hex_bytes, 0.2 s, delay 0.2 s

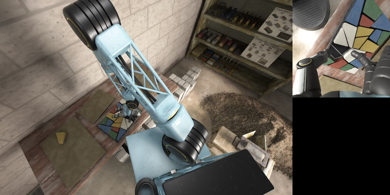R -134 913 379, -19 98 1, -98 -19 9, 62, tips 0 -44 176, 30 124 158, 0 41 178, -30 118 163. Base. Camera 1024, 0 85 52, 100 0 0

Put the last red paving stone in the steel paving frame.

62D6F87D082982C6FF9798008008008008008008008008008008107F2800800800
